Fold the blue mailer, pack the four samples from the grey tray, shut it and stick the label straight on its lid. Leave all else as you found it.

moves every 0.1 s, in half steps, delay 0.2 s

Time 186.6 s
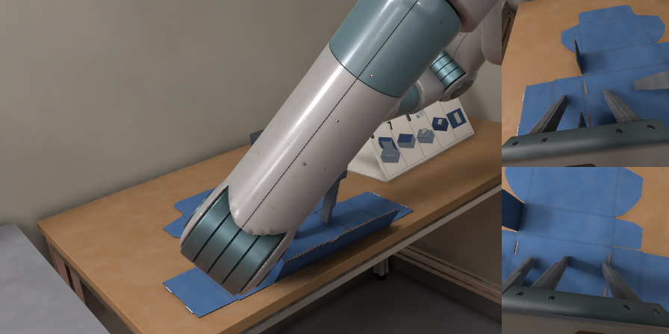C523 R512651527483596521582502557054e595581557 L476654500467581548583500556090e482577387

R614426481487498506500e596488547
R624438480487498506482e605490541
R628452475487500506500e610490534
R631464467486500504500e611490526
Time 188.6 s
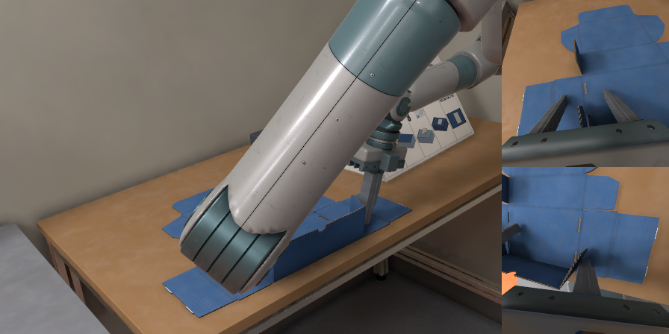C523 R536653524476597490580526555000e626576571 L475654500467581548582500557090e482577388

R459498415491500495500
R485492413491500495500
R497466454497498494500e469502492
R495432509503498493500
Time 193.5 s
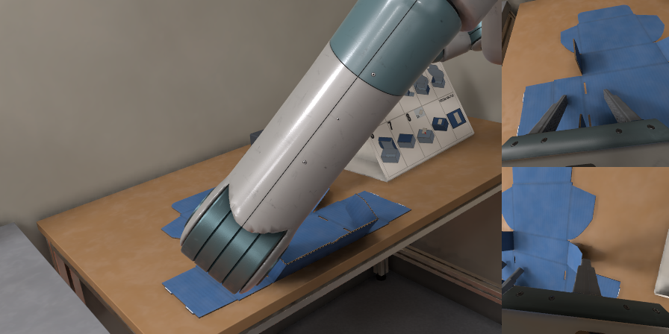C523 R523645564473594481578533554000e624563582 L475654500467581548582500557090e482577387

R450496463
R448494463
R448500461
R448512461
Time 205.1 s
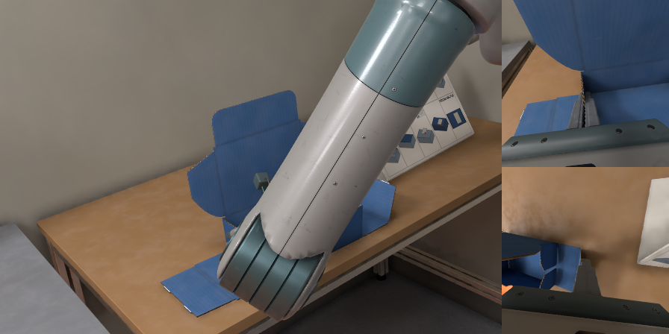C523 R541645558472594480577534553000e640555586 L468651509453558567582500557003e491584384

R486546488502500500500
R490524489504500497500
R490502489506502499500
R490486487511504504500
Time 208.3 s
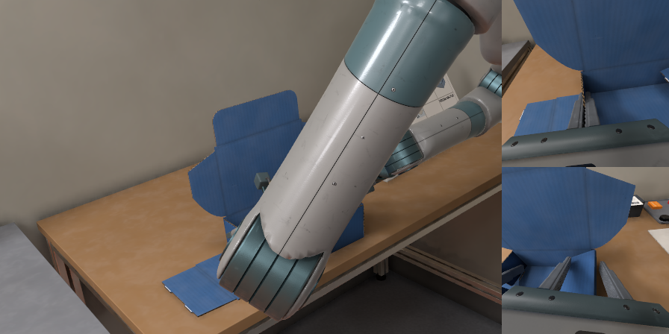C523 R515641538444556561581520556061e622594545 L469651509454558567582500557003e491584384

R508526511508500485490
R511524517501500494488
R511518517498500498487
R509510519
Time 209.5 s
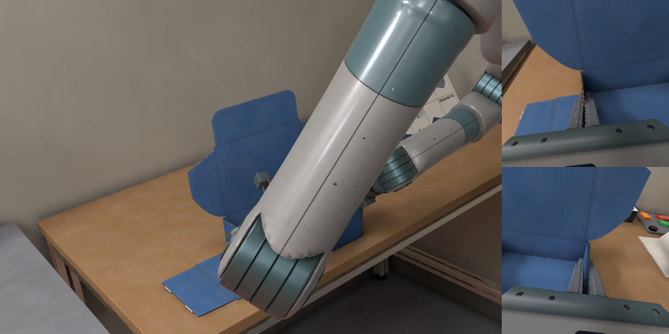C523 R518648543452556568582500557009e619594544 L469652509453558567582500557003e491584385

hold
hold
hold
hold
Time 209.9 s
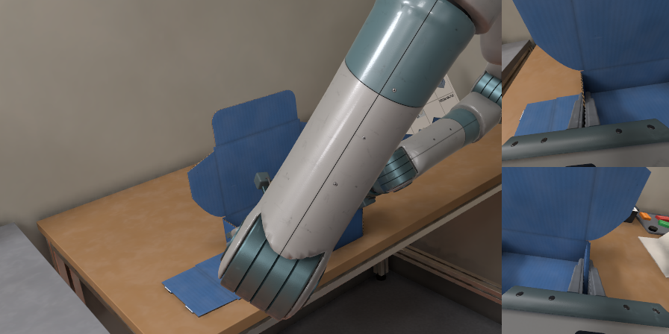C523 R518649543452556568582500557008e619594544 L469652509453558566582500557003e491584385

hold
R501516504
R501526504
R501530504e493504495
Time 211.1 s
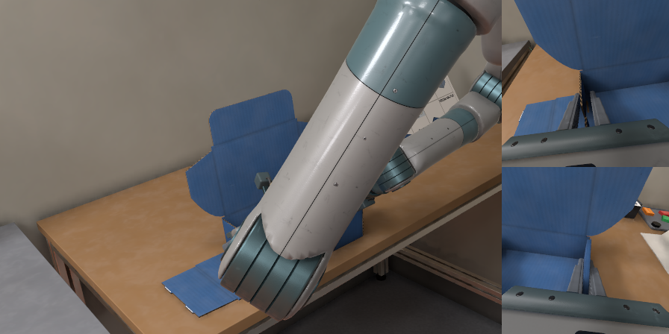C523 R518651543454559566582500557010e618594545 L469651509453558567582500557025e491584385

L520414469502498502500e480474458
R499508508509502505487 L524378458495498495500e453450456
L517372453482500488494e429430472
R499502508 L488400443466500477500e407410487
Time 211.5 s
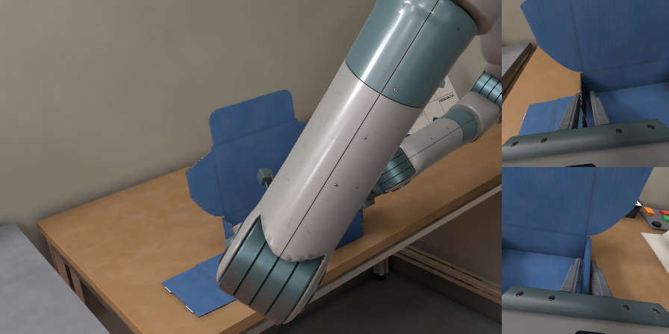C523 R518651543454560565582500558024e618594545 L471646507453557567582500557025e490583381

R499498508 L450432437455502470491e395390501
L415470428446502463500
R499498508 L394496427442502460491
R501500506 L383518434439500458500
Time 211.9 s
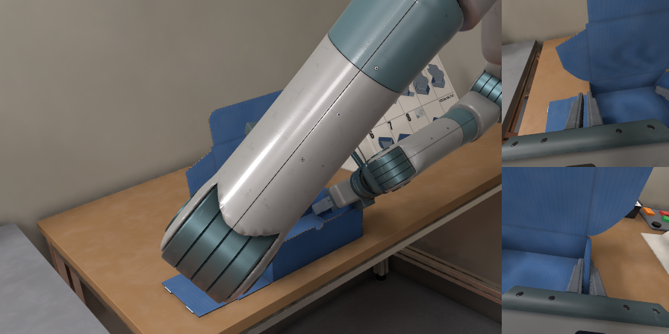C523 R518651543454559566582500558011e618594545 L469628498459571557582500558009e477569378

R503502506507502505500 L381532445441500458500
R503502504 L389542460446500459500
L400548468450500463500
L418562478457500470500
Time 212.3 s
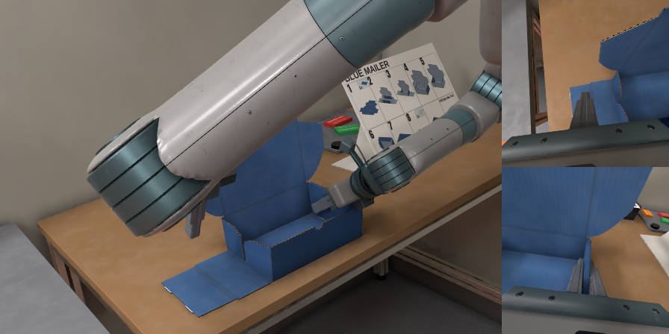C523 R518650543453558567582500557011e618594545 L447631486482595525582501557000e461550387

L437588487469500480500
L459592494482500490500
L481566497
hold
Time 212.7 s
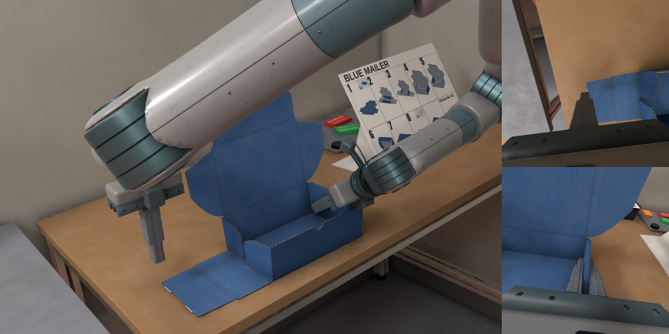C523 R518650543453558567582500557011e618594544 L434641482498600503583499556000e460550402

L500506498
hold
hold
L501506496500496500500
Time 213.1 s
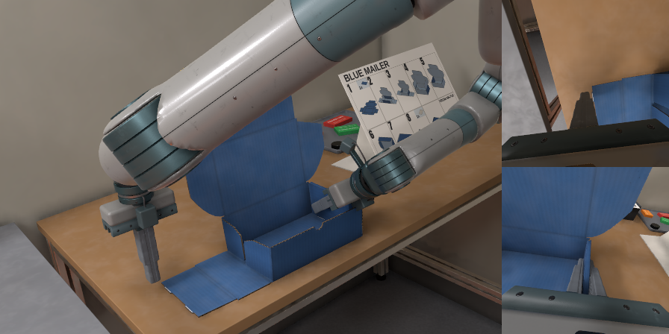C523 R518650543453558567582500557011e618594544 L431650482500600500583500556000e462553408

L501516494
L501532494498496500500
L504542497
L515534506
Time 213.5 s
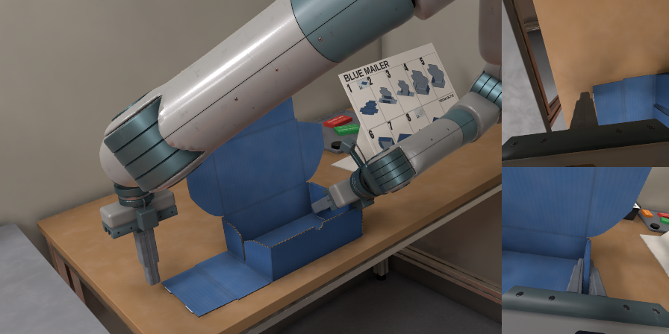C523 R518650543453558567582500557011e618594544 L431651481500600500582500558000e462553407

L524518515
L523504517
L516500510
L509492505
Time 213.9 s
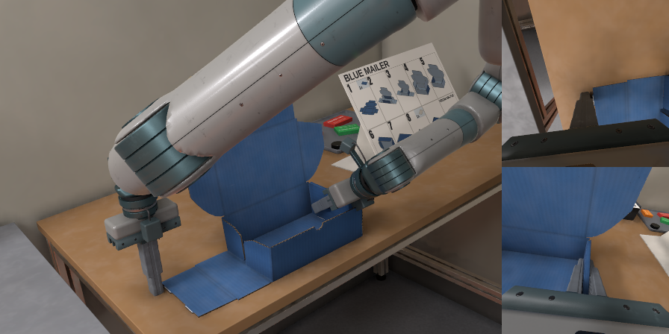C523 R518650543453558567582500557011e618594544 L433656482499600499581501558000e464557410

L509478505502500498500e492488497
L511460506e487480492
L516442510e482474490
L524438515505500491500
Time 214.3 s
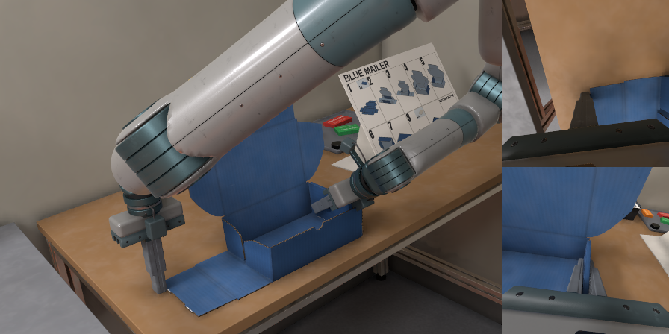C523 R518650543453558567582500557011e619594545 L433655483499600499581501559000e463555409

L533438521510500484500
L543448528518500473500
L552462535523500466500
L558486538527500462500
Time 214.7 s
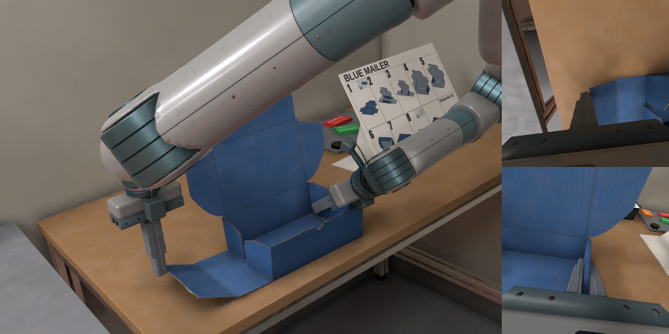C523 R518650543453558567582500557011e619594545 L435646484502600501581498559000e461552407

L563510541529500461500
L556540538525500466500
L549566531518500473500
L525564521
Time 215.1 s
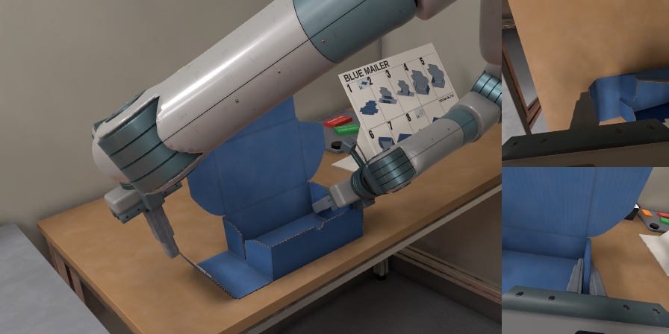C523 R518650543454558567582500557011e619594545 L442640489521597515578474557000e461553404

L520564513504500497500
L518546510
L515524508499500506500
L511498506503498508500
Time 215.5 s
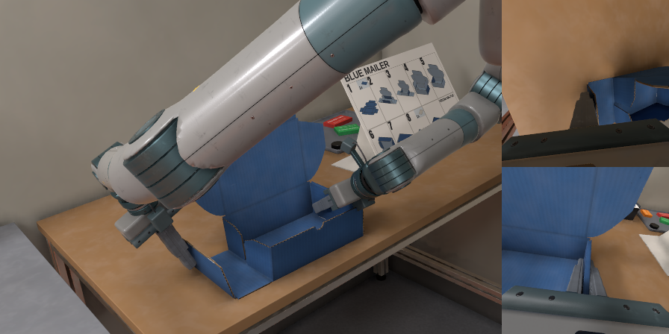C523 R518650543454558567582500557011e619594545 L449653494532592522575461554000e467561410

L507478507507496509500e493492465
L511464508516492512500e491492439
L516452512522488515500
L524446515525488519500
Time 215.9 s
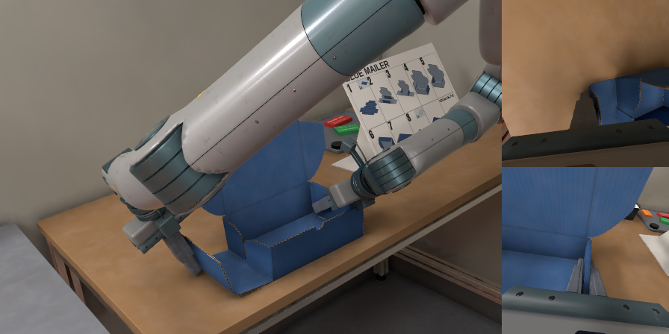C523 R518650543454558567582500557011e619594545 L450653495528593525575463554000e466561405

L531442518527488518514
L535444521527488518506
L542450524529488516505
L540458524529488516500
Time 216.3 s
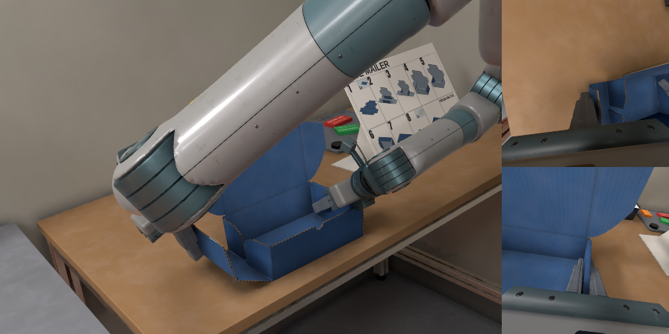C523 R519650543454558567582499557012e619594545 L451645496516591537576465555011e466560393

L542466526527488516534
L545478528527488516500
L547484530527488518518
L551482533525490519500
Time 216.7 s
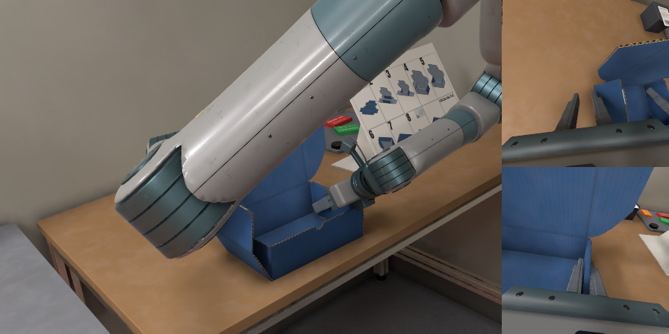C523 R518650543454558567582500557011e619594545 L458638500503585553575463555035e469562383

L554478537523490517500
L549482531516494510500
L542490522
hold
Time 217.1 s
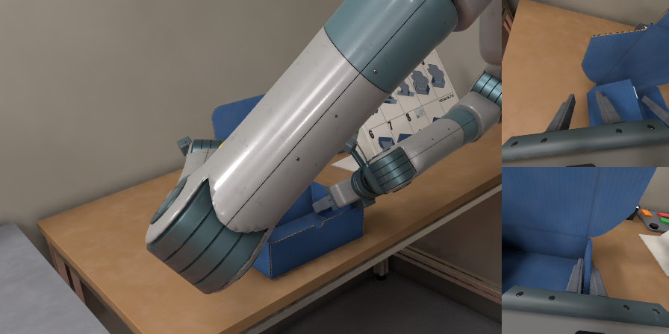C523 R519650544454558567582500557013e619594545 L464635504489576564575464556051e477570378

hold
hold
hold
hold
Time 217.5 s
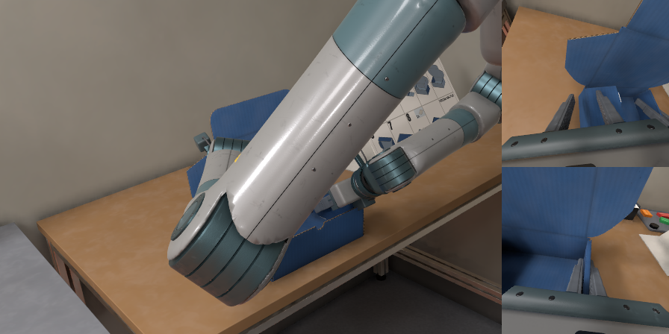C523 R519650543454558567582500557011e619594545 L469634507487573567575463555053e480573378

hold
hold
hold
L513506508507496509505
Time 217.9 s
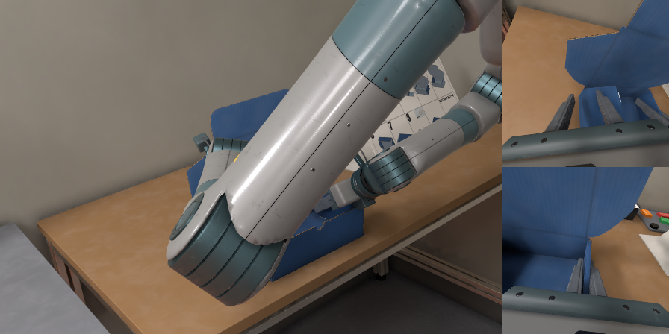C523 R519650543454558567582500557011e619594545 L469634507487573567575463555053e480573378

L524512515513492518517
L531520518520490523500
L524524513522488525500
L519530507518490528500
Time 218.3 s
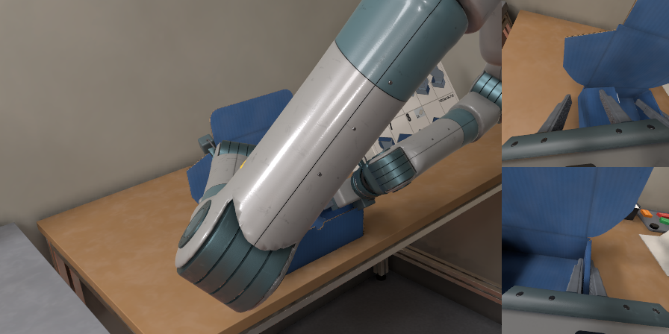C523 R518650543454558567582500557011e619594545 L470635508484570569576464555070e484577378

L513534504509492533497
L506530501500494538507
L502524498490494540491e565540519
L497522496482496541500
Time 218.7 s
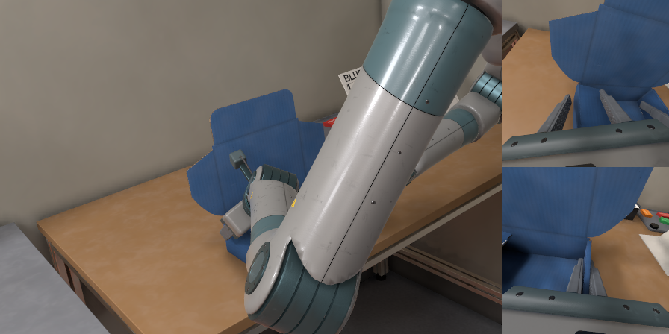C523 R518650543454558567582500557011e619594545 L474639511470559575578470555067e500588376

L493520495477498538491
L489524496482498527500
L485524496490500514490
L481522497497500505488
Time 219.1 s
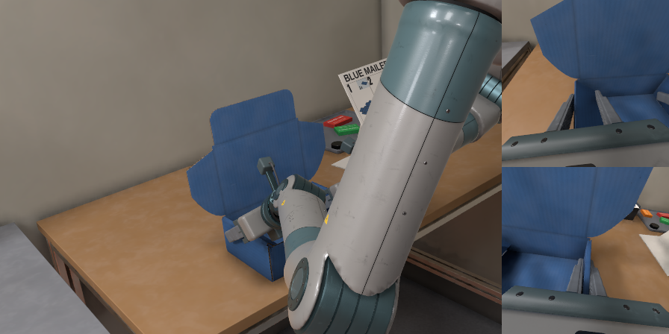C523 R518650543454558567582500557011e618594545 L474644510454556569581496558049e510594380

L479516497500500500487
L479510497
L479508497500498500493
R501504504 L481510497
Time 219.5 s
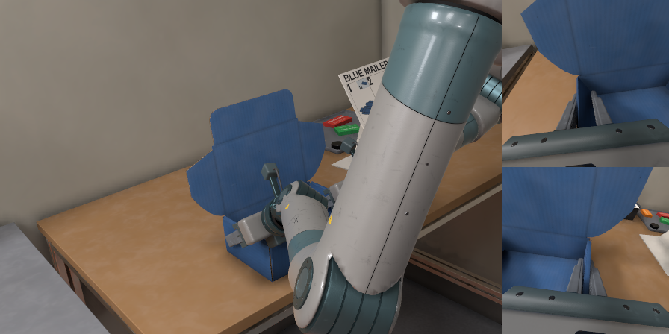C523 R518650543453558567582500557011e618594545 L471647510452556568582500558027e510594381

L483510496
L487510496
hold
L492506497498498502478
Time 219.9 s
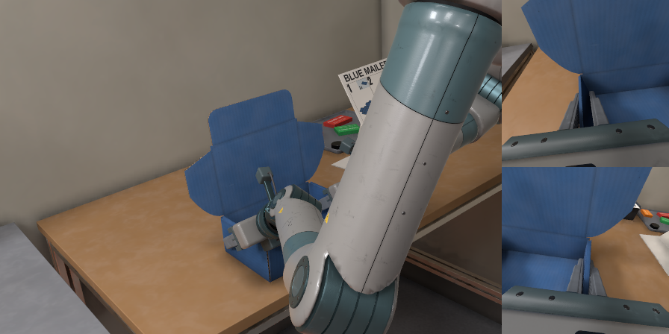C523 R518650543454558567582500557011e618594544 L469648510453556568582499558022e509594381

hold
hold
hold
hold
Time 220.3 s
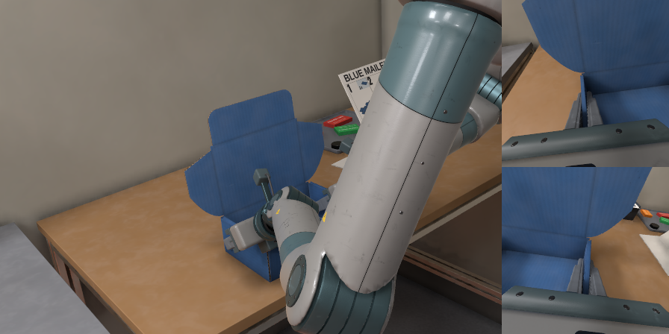C523 R518650543454558567582500557011e618594544 L468649509453557568582500557009e508594381

hold
hold
hold
hold
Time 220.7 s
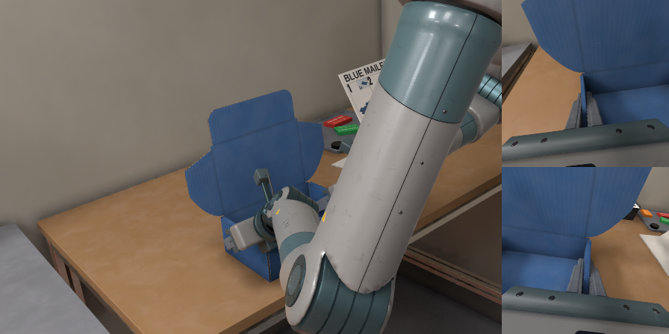C523 R518650543454558567582500557011e618594544 L468649509453557567582500557008e508594381

L498516500
L498526500
L498528500
L498530500500496502509
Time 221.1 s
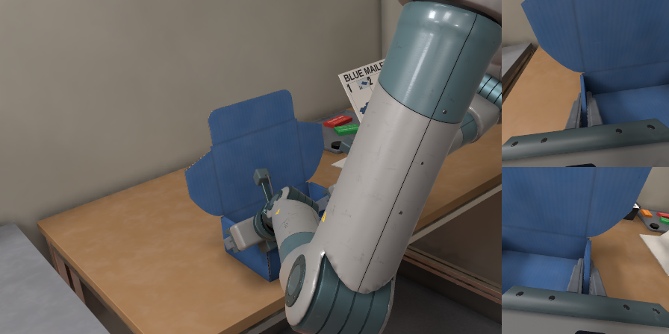C523 R518650543454558567582500557011e618594544 L468649509453557568582500557008e508594381

hold
hold
hold
L497510505509498505514
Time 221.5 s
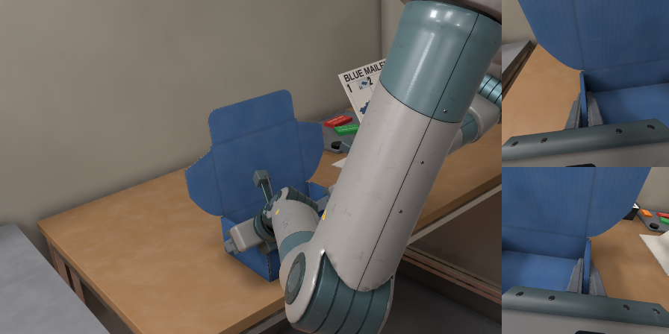C523 R518650543454558567582500557011e618594544 L468651509454560566582500557010e507593382

hold
L497510505509498507487
hold
hold
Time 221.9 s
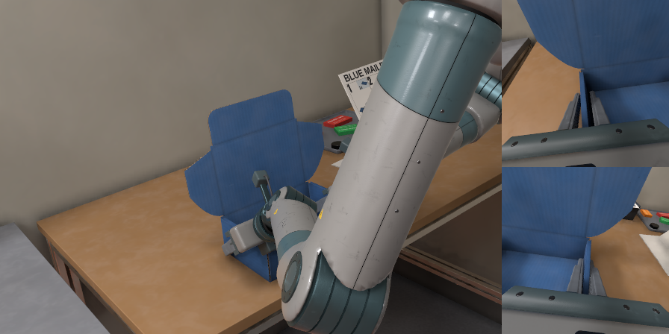C523 R518650543454558567582500557011e618594544 L469651509454560565582500558024e507593382

hold
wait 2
R497496505505498503525 L497496505509498507525
R495484505502496502530 L496478503507498505530
R500462498491496495500 L499454496498496498500e479486495
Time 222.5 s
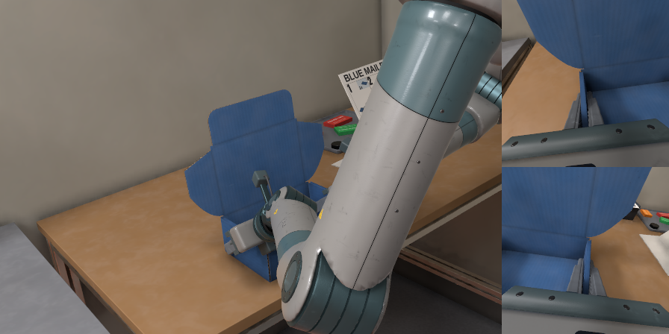C523 R518650543454558567582500557011e618594544 L469651509454560565582500558011e507593382

R510438488478498485504 L508430485484498488505e443468500
R521420475466500477500 L518418471471498478500e419452510
R528418468462500473505 L525418462462500473504
R531418465459500472500 L526420458459500470500
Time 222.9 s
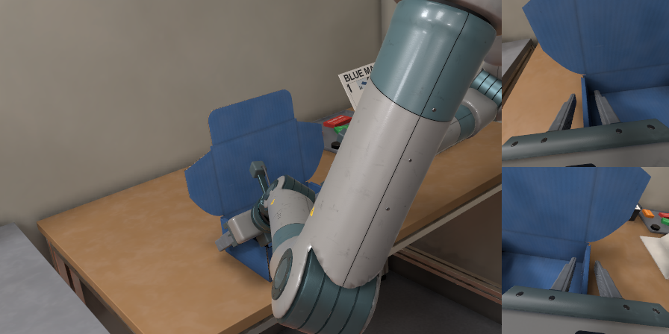C523 R518646543455563563582500558045e618593547 L468646508454563563581500559046e503591382

R541420466459498470500e474480528 L529422451459500470500
R564412479463488467500e495470547 L529432423463494471500
R592406495467476468500e522454570 L527442393470488476500
R614400508469468468500e545442584 L523450369477482479500
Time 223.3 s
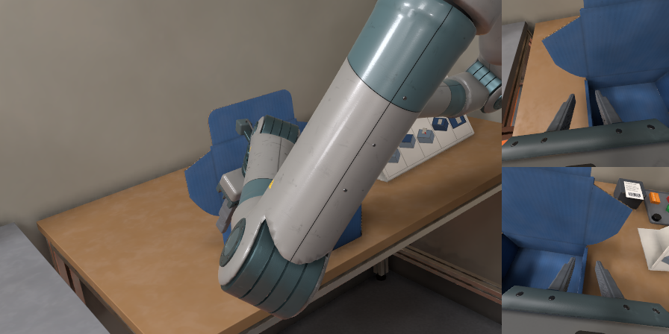C523 R524630537468584543581500559050e615588554 L472630500467584544580500560050e488582386

R623398512469464470500e547412612 L524452361479480481500
R625398512472466472500e542376633 L524452361481478481500
R617404513476472475500e539350640 L522454361479478479500
R586432510483482480500e527382599 L522456361479478479500
